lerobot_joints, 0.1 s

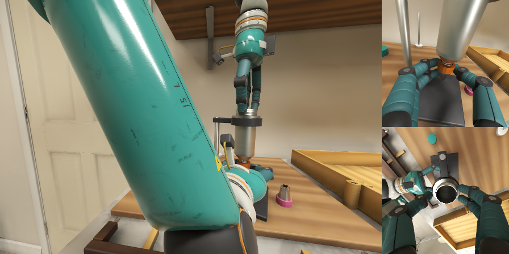R joints 126 65 -102 96 119 -82 94, 473 -188 228, -1 0 -100, 72 -69 -1, 49, tips 0 -34 146, 12 33 147, -12 32 147. L joints 122 1 -131 102 -2 -76 -105, 475 -192 86, 77 -62 -15, -59 -78 18, 19, tips 0 19 145, 12 -17 146, -12 -16 146. Torso joints 473. Base. Head -10 8. Camera 199 -16 225, 98 -17 -14, -17 -99 0
{"right_j1.pos": 126.0, "right_j2.pos": 64.5, "right_j3.pos": -102.3, "right_j4.pos": 96.1, "right_j5.pos": 119.0, "right_j6.pos": -82.1, "right_j7.pos": 94.4, "right_grip.pos": 39, "right_thumb_x.pos": 0.0, "right_thumb_y.pos": -33.9, "right_thumb_z.pos": 145.5, "right_index_x.pos": 11.5, "right_index_y.pos": 32.5, "right_index_z.pos": 146.6, "right_middle_x.pos": -11.5, "right_middle_y.pos": 32.5, "right_middle_z.pos": 146.6, "left_j1.pos": 121.7, "left_j2.pos": 1.0, "left_j3.pos": -131.3, "left_j4.pos": 101.8, "left_j5.pos": -2.4, "left_j6.pos": -76.0, "left_j7.pos": -104.9, "left_grip.pos": 15, "left_thumb_x.pos": 0.0, "left_thumb_y.pos": 19.0, "left_thumb_z.pos": 145.1, "left_index_x.pos": 11.5, "left_index_y.pos": -17.4, "left_index_z.pos": 145.9, "left_middle_x.pos": -11.5, "left_middle_y.pos": -15.9, "left_middle_z.pos": 145.6, "t1.pos": 473.2, "forward.pos": 0.0, "left.pos": 0.0, "turn_left.pos": 0.0, "pan.pos": -9.9, "tilt.pos": 8.0}

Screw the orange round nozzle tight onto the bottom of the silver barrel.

{"right_j1.pos": 125.5, "right_j2.pos": 64.6, "right_j3.pos": -101.7, "right_j4.pos": 96.1, "right_j5.pos": 118.7, "right_j6.pos": -82.4, "right_j7.pos": 91.3, "right_grip.pos": 40, "right_thumb_x.pos": 0.0, "right_thumb_y.pos": -33.6, "right_thumb_z.pos": 145.6, "right_index_x.pos": 11.5, "right_index_y.pos": 32.5, "right_index_z.pos": 146.6, "right_middle_x.pos": -11.5, "right_middle_y.pos": 32.8, "right_middle_z.pos": 146.7, "left_j1.pos": 121.6, "left_j2.pos": 1.2, "left_j3.pos": -131.3, "left_j4.pos": 101.9, "left_j5.pos": -2.4, "left_j6.pos": -75.9, "left_j7.pos": -104.8, "left_grip.pos": 3, "left_thumb_x.pos": 0.0, "left_thumb_y.pos": 4.2, "left_thumb_z.pos": 139.2, "left_index_x.pos": 11.5, "left_index_y.pos": -6.3, "left_index_z.pos": 142.6, "left_middle_x.pos": -11.5, "left_middle_y.pos": -5.7, "left_middle_z.pos": 142.2, "t1.pos": 473.3, "forward.pos": -0.1, "left.pos": -0.1, "turn_left.pos": 0.0, "pan.pos": -9.9, "tilt.pos": 8.0}
